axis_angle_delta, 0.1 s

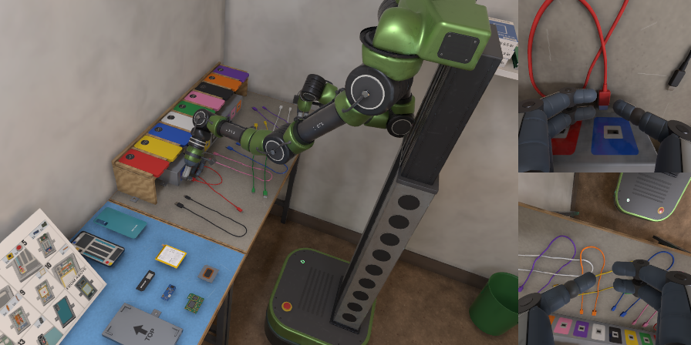R 330 -249 128, 7 -1 -100, -34 94 -3, 18, tips 0 -19 129, 12 17 130, -12 17 130. L 627 120 17, 7 3 -100, 6 100 3, 19, tips 0 19 130, 12 -18 131, -12 -18 131. Base. Camera 98 1071 1063, 20 -71 -68, -93 -35 9

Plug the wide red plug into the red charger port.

right gripper: 1.9; thumb: 0.0 0.0 0.0; index: 0.0 0.0 0.1; middle: 0.0 0.0 0.1
left position: 0.0 0.0 -0.5; rotation: 0.03 0.08 -1.00 0.8; gripper: 1.9; thumb: 0.0 0.0 0.0; index: 0.0 0.0 0.0; middle: 0.0 0.0 0.0
